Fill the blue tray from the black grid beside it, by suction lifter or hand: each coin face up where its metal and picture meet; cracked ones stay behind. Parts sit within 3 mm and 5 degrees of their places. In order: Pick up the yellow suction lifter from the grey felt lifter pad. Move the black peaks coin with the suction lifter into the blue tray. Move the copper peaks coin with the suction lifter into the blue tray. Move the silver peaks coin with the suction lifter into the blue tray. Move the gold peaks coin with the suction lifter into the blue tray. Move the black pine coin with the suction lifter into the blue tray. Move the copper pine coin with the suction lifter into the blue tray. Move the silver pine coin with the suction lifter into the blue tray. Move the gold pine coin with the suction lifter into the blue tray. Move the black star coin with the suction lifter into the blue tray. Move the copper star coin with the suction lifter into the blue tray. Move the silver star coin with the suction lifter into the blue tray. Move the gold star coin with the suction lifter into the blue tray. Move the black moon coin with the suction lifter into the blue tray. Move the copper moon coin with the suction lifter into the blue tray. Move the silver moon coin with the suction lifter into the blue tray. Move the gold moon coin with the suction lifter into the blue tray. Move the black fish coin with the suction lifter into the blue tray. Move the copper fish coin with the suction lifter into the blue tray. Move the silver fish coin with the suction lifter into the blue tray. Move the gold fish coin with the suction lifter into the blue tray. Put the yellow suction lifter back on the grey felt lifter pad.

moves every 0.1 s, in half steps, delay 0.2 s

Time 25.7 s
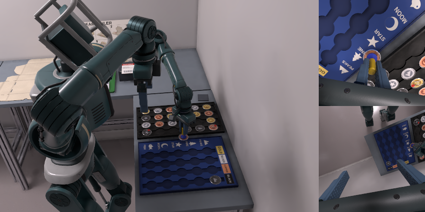C537 R484639437501600501507499600110e440604379 L522751514500600500439500579014e493663575

L557496408
L556498410
L554500410500502500500
L553504413
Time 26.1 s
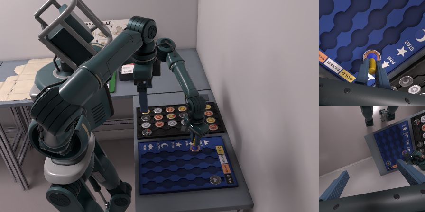C537 R484639437500600501507499600110e440604379 L533751495500600500440500580014e500666556

L550506421
L540506436
L528508455
L516506476
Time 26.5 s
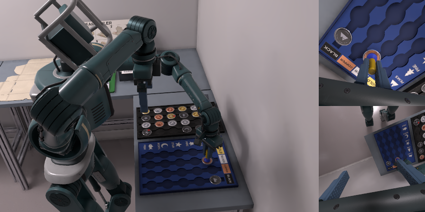C537 R484639437500600501507499600110e440604379 L543752479499600500440500580014e502672535

hold
hold
L501500503500502500500
hold
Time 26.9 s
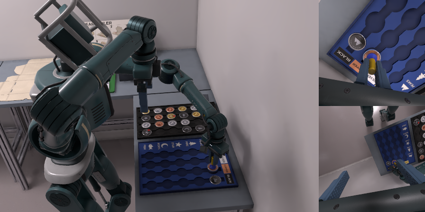C537 R484639437500600501507499600110e440604379 L545753474500600500440500580014e502673531

hold
L498508499
L498518499
L500520500
